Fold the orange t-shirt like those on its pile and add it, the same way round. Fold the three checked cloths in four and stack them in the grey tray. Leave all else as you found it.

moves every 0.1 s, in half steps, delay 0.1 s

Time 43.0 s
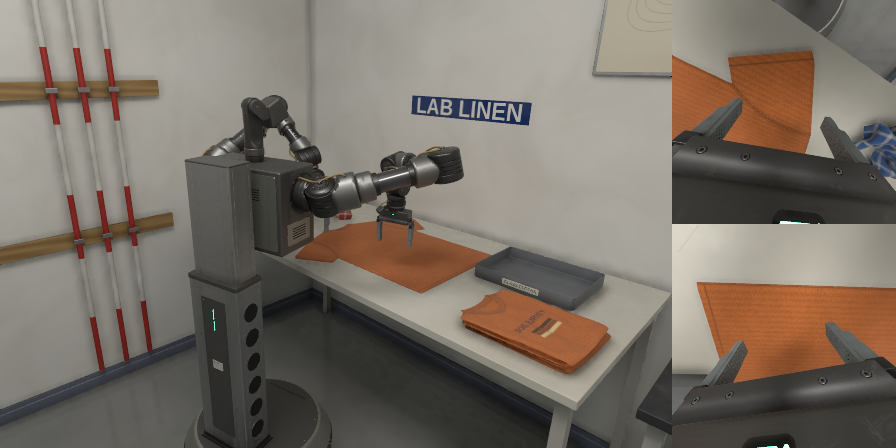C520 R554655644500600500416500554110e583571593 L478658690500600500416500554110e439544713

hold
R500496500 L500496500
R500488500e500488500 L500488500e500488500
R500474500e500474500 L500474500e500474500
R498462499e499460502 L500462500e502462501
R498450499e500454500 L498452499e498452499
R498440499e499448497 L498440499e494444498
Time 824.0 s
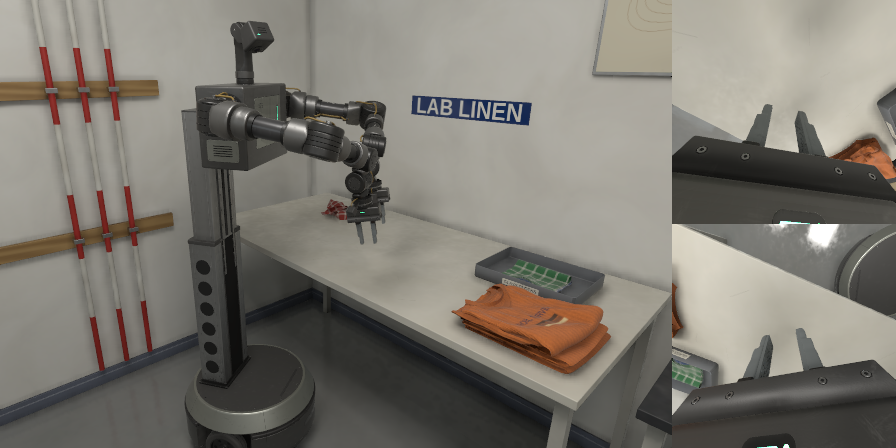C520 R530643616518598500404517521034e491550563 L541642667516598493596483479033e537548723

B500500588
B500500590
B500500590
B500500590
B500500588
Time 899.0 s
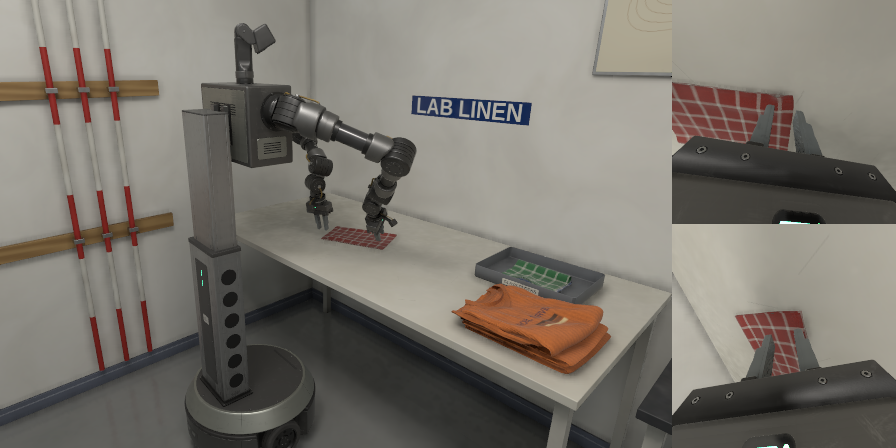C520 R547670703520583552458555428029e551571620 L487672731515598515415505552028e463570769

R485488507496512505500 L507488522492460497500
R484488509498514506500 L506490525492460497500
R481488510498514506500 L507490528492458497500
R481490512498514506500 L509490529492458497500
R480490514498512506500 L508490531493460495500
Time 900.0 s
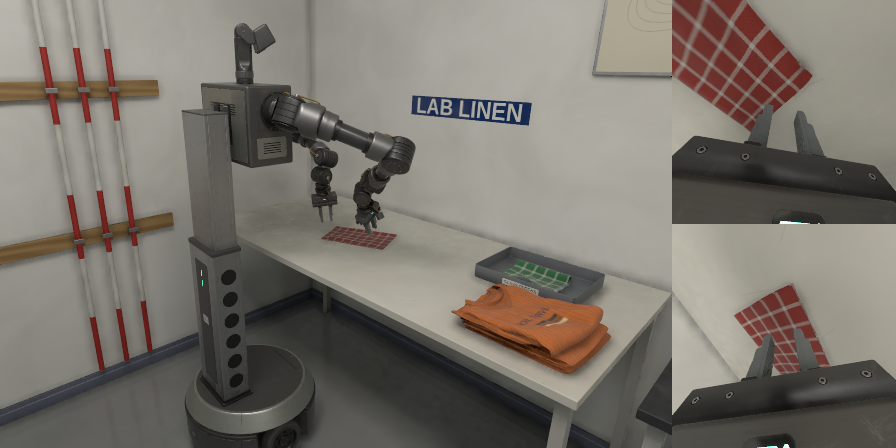C520 R538665708523587543438548438029e552571630 L491667744510599511402512482031e455570782

R479494511498512506500 L509494527494460498500
R479496511498514506500 L508494524494460498500
R477498511495516507503 L506496524494458498503
R475498510497520508500 L507496522494458498500
R474496512497520509500 L505496521496458499500
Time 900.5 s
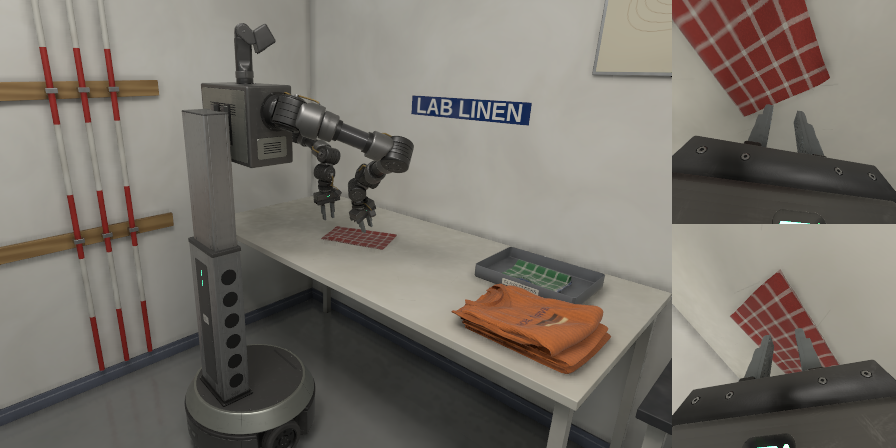C520 R533664711524589539428543445032e551572637 L493666750508599510414512450031e453571786

R474498512497522509500 L505494521496458499500
R474498514495522509500 L505494521496458499500
R472498511495522507500 L506496524496458499500e497494508
R472498513495520507500 L505498521496460499500e502486507
R470498512495520509500 L507496522496460499500
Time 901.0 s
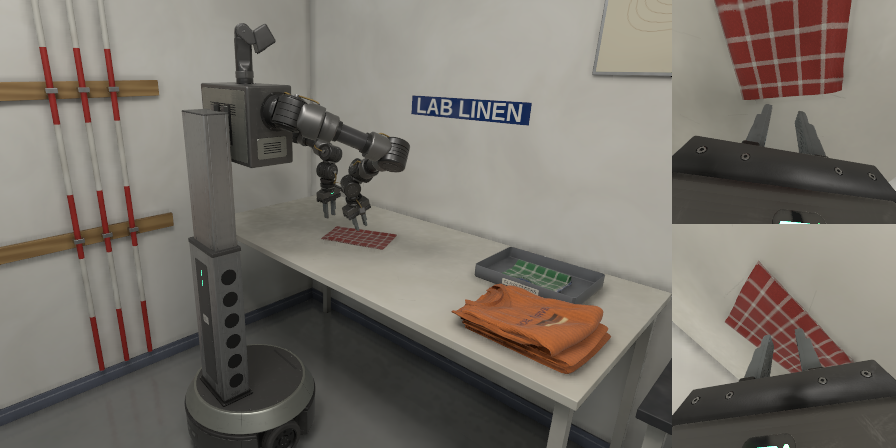C520 R527664714524591533418537456032e550573645 L494665755506599509434510426034e451571788

R469498514497520509500 L505496521496460499500
R471498515497522509500 L507494522496458499500
R469500514495522509500 L505498521498458499500
R469498516495522509500 L506496519498458499500
R467498514495520507500 L506498519496460499500e499496504
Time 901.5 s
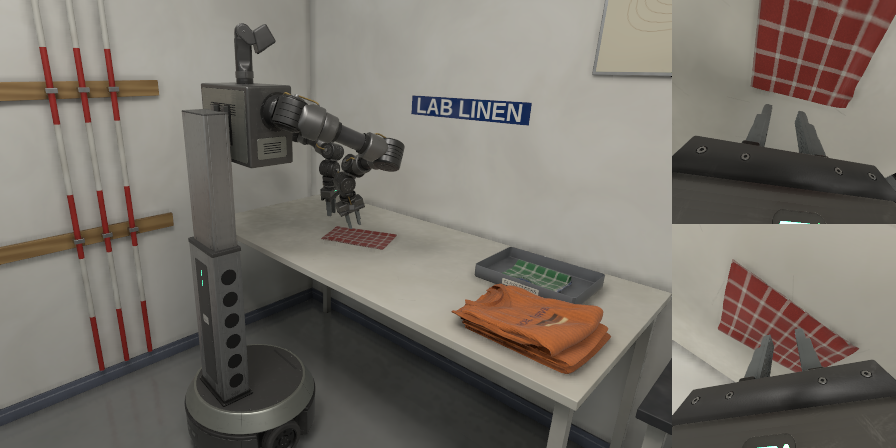C520 R520663717522594526409529470032e547575656 L495664760504600508462509408034e451570789

R469500514497520508500 L506498519496458499500
R469500514497520509500 L506498517496458499500
R469500514497522509500e482500543 L505498515496458499500
R467498514495522509503e483488551 L505498517496458499503
R469500514495522509500e485478554 L505500517496458501500e499496504
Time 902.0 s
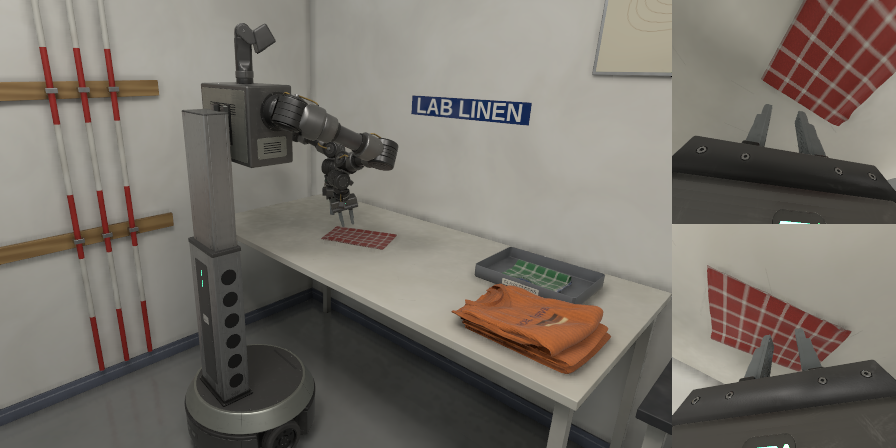C520 R512663721519596519403521487032e542576669 L497664764502600506499506400034e449571791

R469500514495520509500e485476552 L505500517497458501500e504488501
R470500512497520508500e484484543 L505500515498460499500e504490501
R470500512497520508500e483488541 L506498513498458499500
R470500512497522509500e483492534 L504498512498458499500
R471500515497522509500e482488536 L503500514498458499500
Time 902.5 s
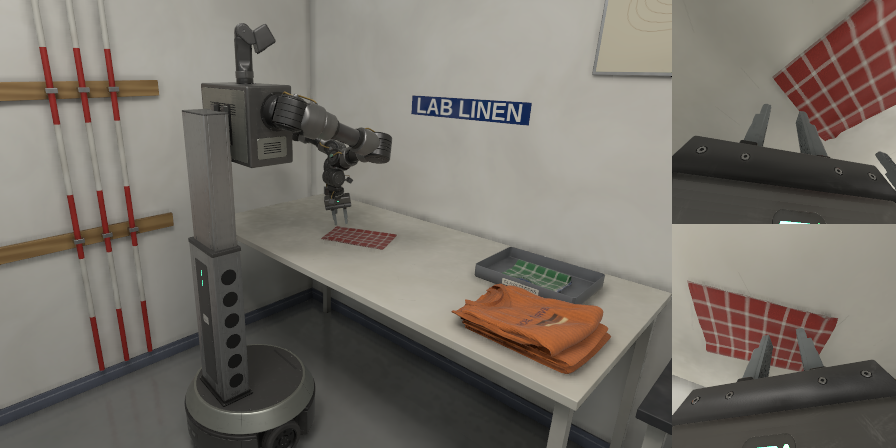C520 R506663724516598514401515502035e539573677 L498664767501600504529503404037e450569791

R469500514497520509500e482484536 L503500514498460499500
R469500514495520509500e481488534 L503500514498458499500
R469500514495520509500e481498527 L504500512498458499500e500498500
R469500514497522509500 L505500510498458499500e502492501
R470500512497522508500 L505500510498460499500e504492501
